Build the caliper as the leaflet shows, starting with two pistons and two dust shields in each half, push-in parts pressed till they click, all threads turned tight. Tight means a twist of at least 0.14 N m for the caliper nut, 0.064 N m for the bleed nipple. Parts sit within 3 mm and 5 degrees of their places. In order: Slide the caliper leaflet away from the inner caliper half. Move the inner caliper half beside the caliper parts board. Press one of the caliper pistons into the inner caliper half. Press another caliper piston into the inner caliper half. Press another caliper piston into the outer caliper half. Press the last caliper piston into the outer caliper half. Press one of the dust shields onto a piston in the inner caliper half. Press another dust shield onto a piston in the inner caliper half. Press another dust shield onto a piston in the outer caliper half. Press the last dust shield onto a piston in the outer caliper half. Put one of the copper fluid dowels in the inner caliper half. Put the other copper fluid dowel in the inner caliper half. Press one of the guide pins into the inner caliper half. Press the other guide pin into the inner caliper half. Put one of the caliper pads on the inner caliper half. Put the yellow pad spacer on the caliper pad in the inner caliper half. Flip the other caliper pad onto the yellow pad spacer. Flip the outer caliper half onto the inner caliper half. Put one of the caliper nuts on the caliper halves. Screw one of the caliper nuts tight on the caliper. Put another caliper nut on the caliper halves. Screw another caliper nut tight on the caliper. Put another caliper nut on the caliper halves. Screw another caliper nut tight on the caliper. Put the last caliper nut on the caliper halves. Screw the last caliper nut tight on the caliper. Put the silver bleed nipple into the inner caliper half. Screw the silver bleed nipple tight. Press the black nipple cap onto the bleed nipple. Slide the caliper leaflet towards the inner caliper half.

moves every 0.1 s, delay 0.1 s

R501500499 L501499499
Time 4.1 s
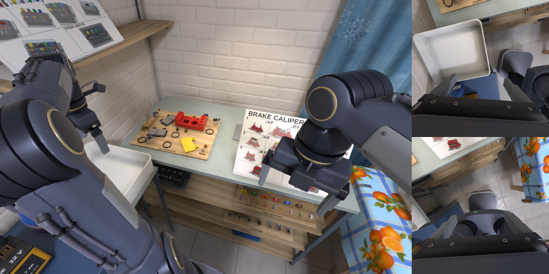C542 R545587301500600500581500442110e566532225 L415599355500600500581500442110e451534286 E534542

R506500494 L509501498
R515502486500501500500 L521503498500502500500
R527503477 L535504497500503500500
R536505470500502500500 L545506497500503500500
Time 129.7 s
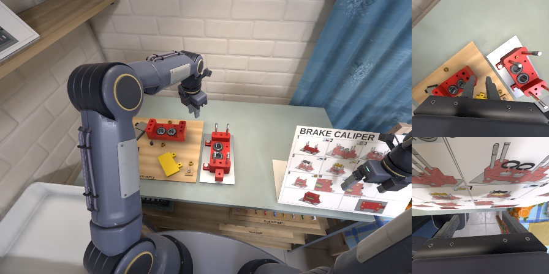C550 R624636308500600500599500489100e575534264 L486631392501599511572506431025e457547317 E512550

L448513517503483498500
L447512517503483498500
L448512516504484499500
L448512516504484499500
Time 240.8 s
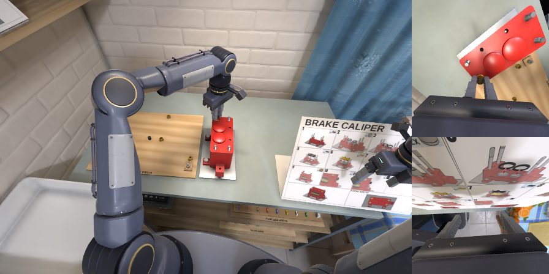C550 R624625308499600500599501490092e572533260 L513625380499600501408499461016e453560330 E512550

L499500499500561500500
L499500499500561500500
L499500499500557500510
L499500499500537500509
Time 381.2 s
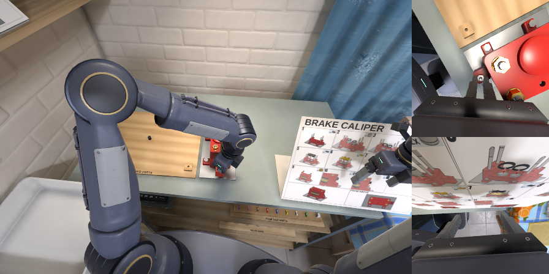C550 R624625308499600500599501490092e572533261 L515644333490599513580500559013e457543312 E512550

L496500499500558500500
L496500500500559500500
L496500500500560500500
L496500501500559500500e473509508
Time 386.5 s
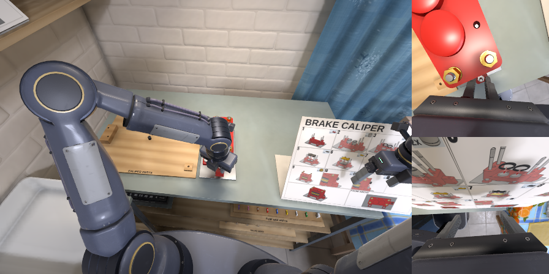C550 R624625308499600500599501490092e572533260 L514644333506599516591501459021e444545314 E512550

L502500499500440500500
L503500499500440500500
L502499499500440500500e524499500
L501499501500440500500
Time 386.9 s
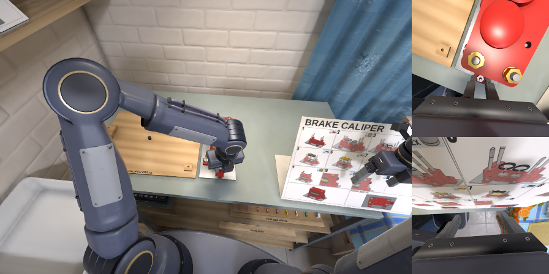C550 R624625308499600500599501490092e572533260 L515644333493599515591501540021e455543312 E512550

L501499501500444500479
L501500500501466500500
L500500499501486500500
hold
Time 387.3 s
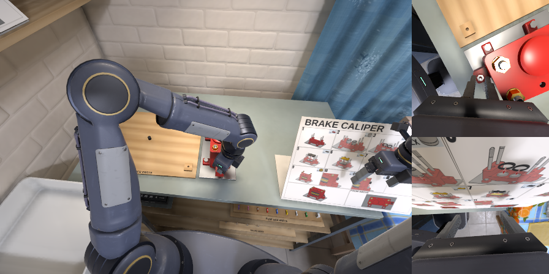C550 R624625308499600500599501490092e572533261 L516644334486599510558500581021e460543312 E512550

hold
hold
L499499500500504500500
L498499499500523499500
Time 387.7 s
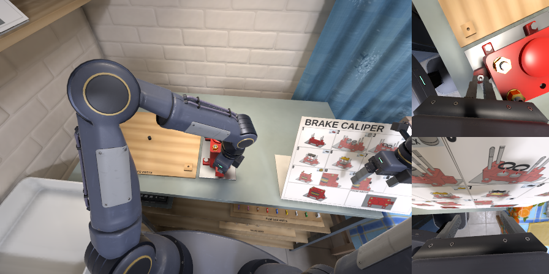C550 R624625308499600500599501490092e572533261 L516644334486599510560501580013e460543312 E512550

L497499499500544499500e483501502
L496499499500556500500
L496499499500559500500
L496499500500560500500
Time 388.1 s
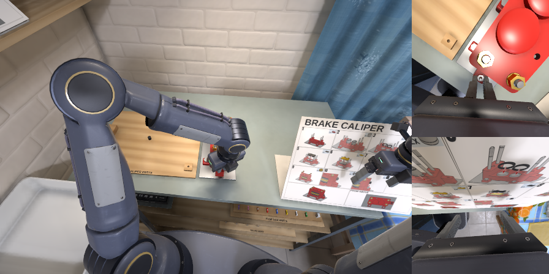C550 R624625308499600500599501490092e572533261 L515644333496599516597500523013e453543312 E512550

L496499500500561500500e473507505
L496499501500559500500e473510508
L497499502500560500500e473512509
L497499502500558500500
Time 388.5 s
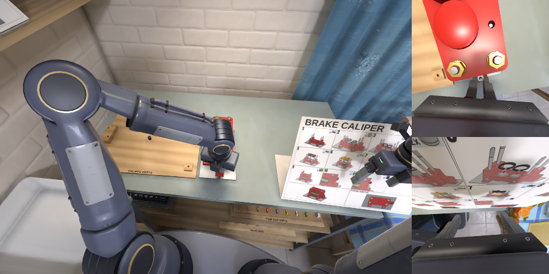C550 R624625308499600500599501490092e572533261 L514644333509599513582500443013e442546315 E512550

L498499502500556500510
L498499502501536500508
L499499501501515500500
hold
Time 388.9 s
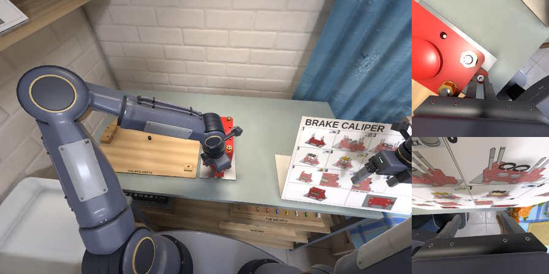C550 R624625308499600500599501490092e572533260 L513644334515599507541500409022e436550318 E512550

L500499501500496500500
L501499500500476500500e509494497
L501499498500455500500
L502499497500444500500
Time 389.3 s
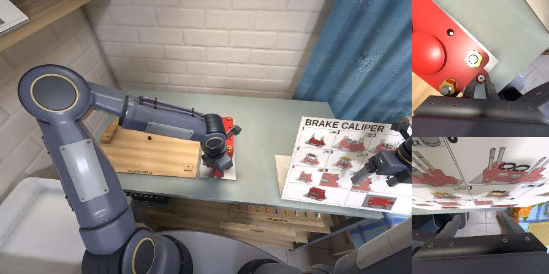C550 R624625308499600500599501490092e572533260 L513644334512599511568500427021e439547316 E512550

L502499497500442500500e526489491
L502499498500441500500
L502499499500441500500
L502500499500441500500e526497499
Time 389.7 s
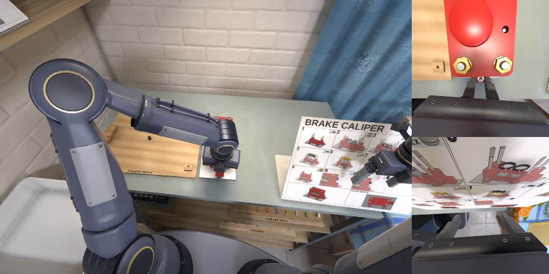C550 R624625308499600500599501490092e572533260 L514644333500599516600500500021e450543312 E512550

L502500500500441500500
L502500501500441500500
L502499501501444500479e519501500
L501499500501464500500
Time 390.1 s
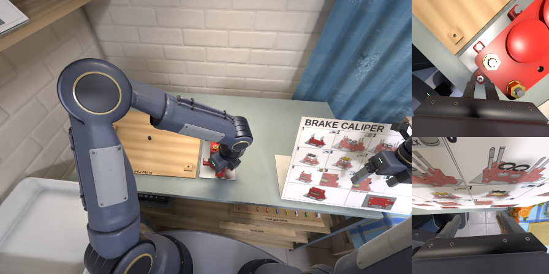C550 R624625308499600500599501490092e572533260 L516644334488599511568501573021e459543312 E512550

hold
L498499500500498500500
hold
hold
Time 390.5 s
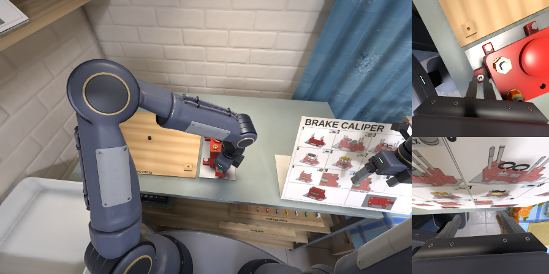C550 R624625308499600500599501490092e572533260 L516644334486599509558501582013e460543312 E512550

L498500500500504500500
L498500499500524500500
L497500499500545500500
L496500499500558499500
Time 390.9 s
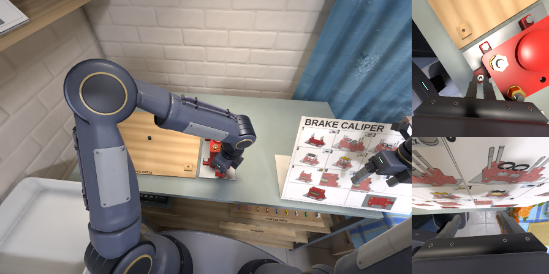C550 R624625308499600500599501490092e572533261 L515644333490599513580501560013e458543312 E512550

L496500499500559500500e475503503
L496500500500560500500e473505505
L496500501500560500500e473506505
L496500501500559500500e474507506
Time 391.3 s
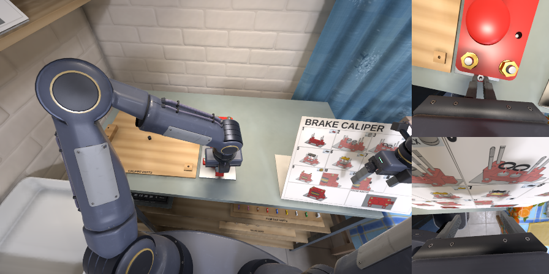C550 R624625308499600500599501490092e572533261 L514644333503599516598500481013e447544313 E512550

L497500502500559500500e474510508
L497500502500560500500
L498500503500556500510
L499499502501536500508
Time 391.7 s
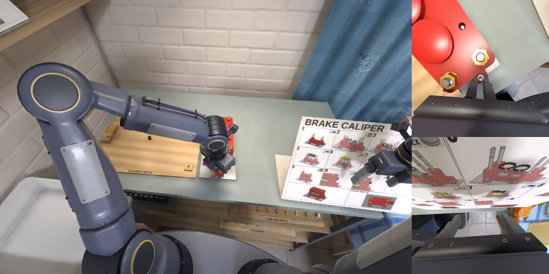C550 R624625308499600500599501490092e572533261 L513644334514599508553500415013e437549317 E512550

L499499501501515500500
hold
hold
hold
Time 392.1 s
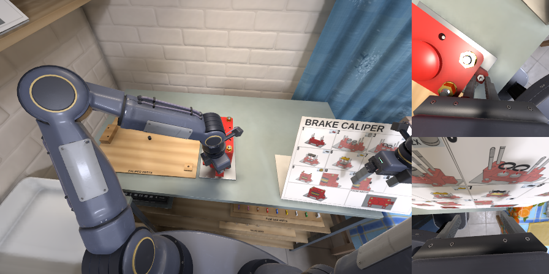C550 R624625308499600500599501490092e572533260 L513644334515599507542501409020e436550318 E512550

L500500500500496500500
L501500499500477500500e507495497
L501499498500456500500
L501499497500444500500
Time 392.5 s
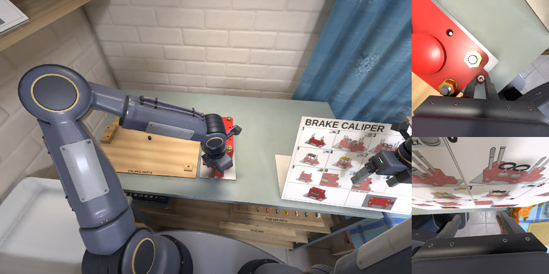C550 R624625308499600500599501490092e572533260 L513644334512599511567500426021e439547316 E512550

L502499497500441500500
L502499498501441500500e525493495
L502499499501441500500
L502500499500440500500
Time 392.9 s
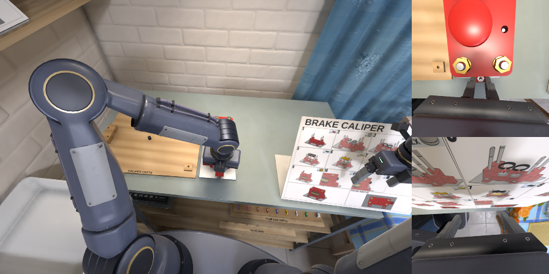C550 R624625308499600500599501490092e572533260 L514644333499599517600501500021e450543313 E512550

L503500500500441499500
L502500501500442500500
L501499501500446500479e518501502
L500499500501463500500
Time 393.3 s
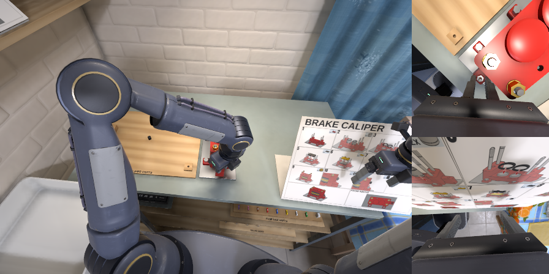C550 R624625308499600500599501490092e572533260 L515644334487599510568501573021e459543312 E512550

L500499499501485500500
L498500500
L499500500
hold
L499500500500504500500
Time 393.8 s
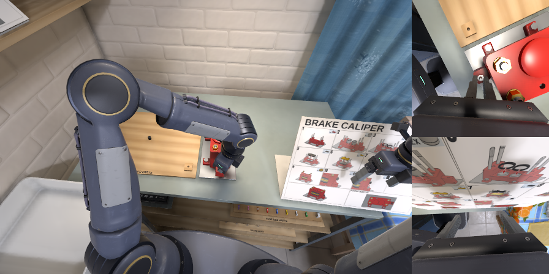C550 R624625308499600500599501490092e572533261 L516644334486599509558501581013e460543312 E512550

L498500499500523499500
L497500499500545499500
L496500499500556500500
L496500499500559500500e476503504
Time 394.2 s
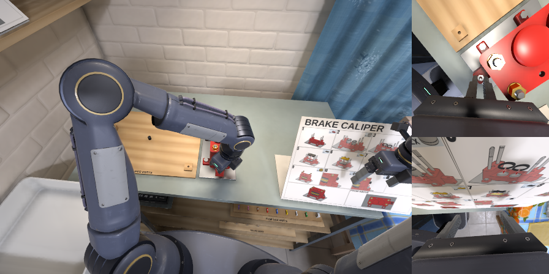C550 R624625308499600500599501490092e572533261 L515644333491599514586500551013e455543312 E512550

L496500500500560500500e473505505
L496500500500560500500e473506505
L496500501500560500500e474508506
L497500502500559500500e474511508
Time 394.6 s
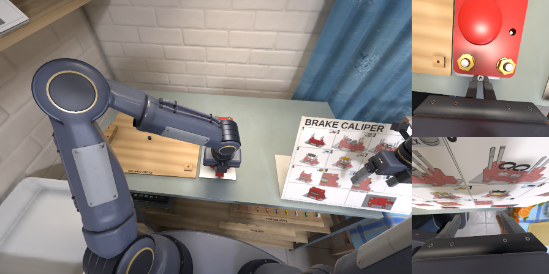C550 R624625308499600500599501490092e572533261 L514644333505599516596500471013e444545314 E512550

L497500502500559500500
L498500502500556500500
L498500502501537500500
L499500501501516500500
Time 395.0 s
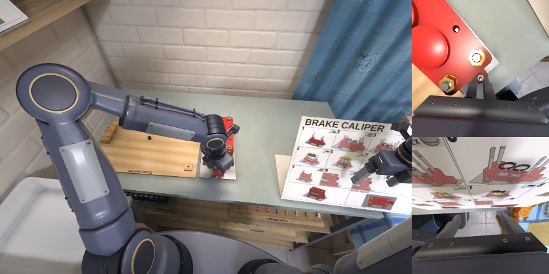C550 R624625308499600500599501490092e572533260 L513644334515599507547500412013e436549317 E512550

hold
hold
L499500500500500500510
L499500500500500500508
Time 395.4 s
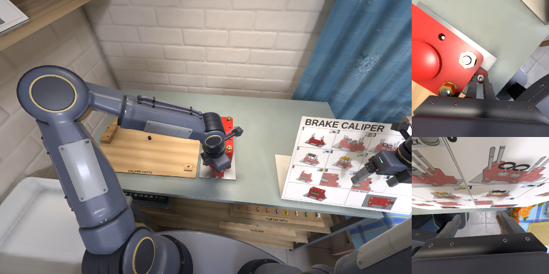C550 R624625308499600500599501490092e572533260 L513644334515599507541500409013e436550318 E512550

hold
hold
L499499501501496500500
L500499499500477500500e508494496
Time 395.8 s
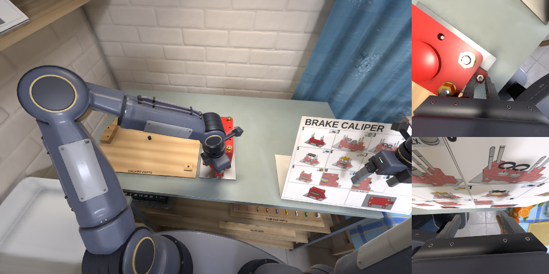C550 R624625308499600500599501490092e572533260 L513644334515599507541500409020e436550318 E512550

L501499498500455500500
L502499497500444500500
L502499497501442500500e526489492
L502499498501441500500
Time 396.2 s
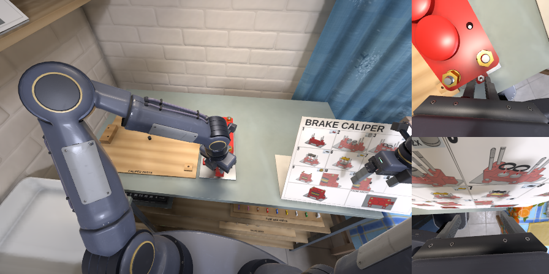C550 R624625308499600500599501490092e572533260 L514644333508599514587500450021e445545313 E512550

L502500499500441500500
L503500500500442500500
L502500500500440500500
L502499500500441500500e521501501
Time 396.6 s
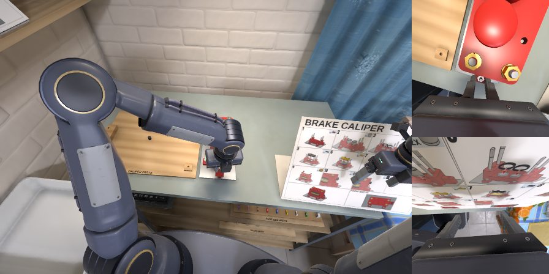C550 R624625308499600500599501490092e572533260 L515644333494599515595501531021e456543312 E512550

L501499500500445500479
L500500500501465500500
hold
L499499500500498499500
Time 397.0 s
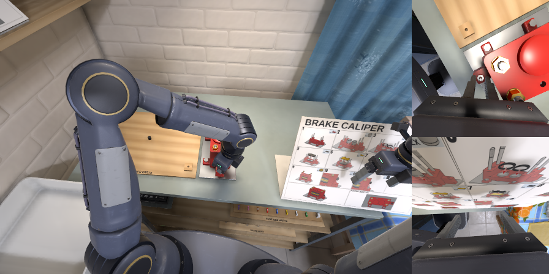C550 R624625308499600500599501490092e572533260 L516644334486599509558501581013e460543312 E512550

L499499500500504499500
L498499499500523500500
L497499498500545500500
L497499498500557500500e478501502
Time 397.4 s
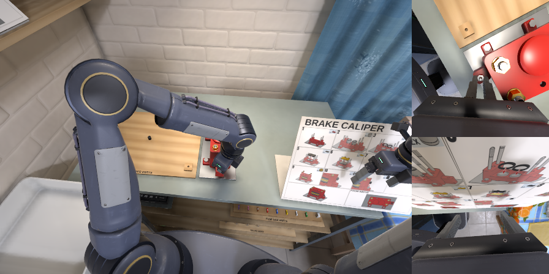C550 R624625308499600500599501490092e572533260 L515644334488599512573501568013e457543311 E512550

L496499499500560500500
L496499499500559500500
L496499500500558500500
L496499501500559500500e474508507
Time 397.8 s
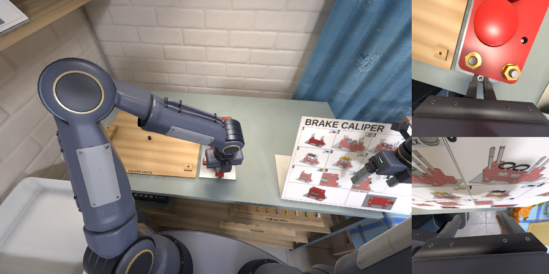C550 R624625308499600500599501490092e572533260 L514644333502599516600500491013e447544312 E512550

L497499501500560500500e473512510
L497499502501559500500
L497499502501554500510
L498499501501536500508
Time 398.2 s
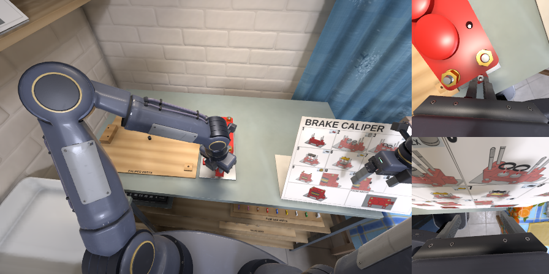C550 R624625308499600500599501490092e572533260 L513644334513599510560500420013e437549317 E512550

L499499500500514500500
L499499500
L499499501501496500500
L500500499500476501500e509494496
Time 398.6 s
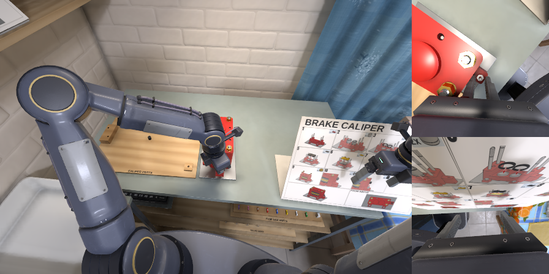C550 R624625308499600500599501490092e572533260 L513644334515599507542500409020e436550317 E512550

L501500498500454501500
L502499497500443500500
L502499497501442500500e525488492
L502499498500442500500
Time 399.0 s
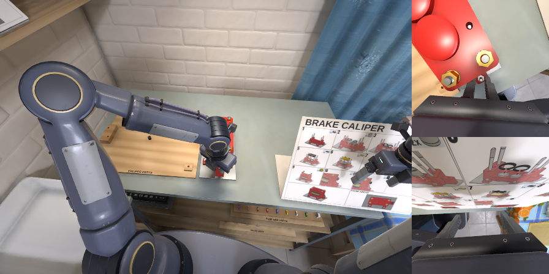C550 R624625308499600500599501490092e572533260 L514644333508599514587500450021e445544313 E512550

L502500499500440500500
L502499500500440500500
L502499500500441500500e523499499
L502499500500441500500
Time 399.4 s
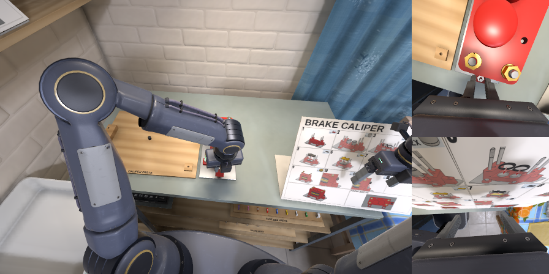C550 R624625308499600500599501490092e572533260 L515644333494599515595501532021e455543312 E512550

L501500501501446500479
L501500500501464500500
hold
hold
